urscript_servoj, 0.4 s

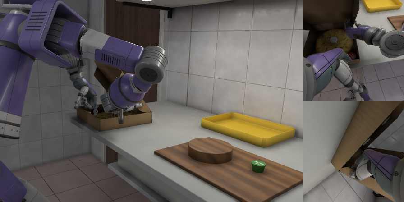R joints 89 67 -117 128 -47 -63 11, 479 -239 94, 91 -42 -1, 39 85 -35, 0, tips 16 40 125, 20 55 127, 5 51 123, -13 48 120. L joints 112 15 -106 128 59 -64 119, 268 -110 93, -51 -28 -81, -86 22 46, 59, tips 15 4 125, 15 -98 126, 6 -44 74, -10 -40 66. Torso joints 427. Base. Camera -577 -917 381, 85 49 -21, 51 -86 3
servoj([1.5513, 1.1661, -2.0396, 2.2301, -0.8131, -1.1035, 0.1975]) # right
rq_move(255) # right
set_thumb([0.016, 0.040, 0.125]) # right
set_index([0.020, 0.055, 0.127]) # right
set_middle([0.005, 0.051, 0.123]) # right
set_ring([-0.013, 0.048, 0.120]) # right
servoj([1.9472, 0.2693, -1.8573, 2.2421, 1.0278, -1.1083, 2.0767]) # left
rq_move(97) # left
set_thumb([0.015, 0.004, 0.125]) # left
set_index([0.015, -0.098, 0.126]) # left
set_middle([0.006, -0.044, 0.074]) # left
set_ring([-0.010, -0.040, 0.066]) # left
set_torso([0.427])
set_base([0.000, 0.000, 0.0000])

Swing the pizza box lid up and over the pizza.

servoj([1.5550, 1.1656, -2.0393, 2.2320, -0.8035, -1.1022, 0.1886]) # right
set_thumb([0.012, 0.060, 0.116]) # right
set_index([0.019, 0.039, 0.120]) # right
set_middle([0.005, 0.050, 0.123]) # right
set_ring([-0.012, 0.047, 0.120]) # right
servoj([1.7036, 0.5538, -1.4999, 2.0868, 1.4430, -1.2166, 2.0761]) # left
set_thumb([0.015, 0.003, 0.125]) # left
set_middle([0.006, -0.044, 0.075]) # left
set_ring([-0.010, -0.040, 0.067]) # left
set_torso([0.426])
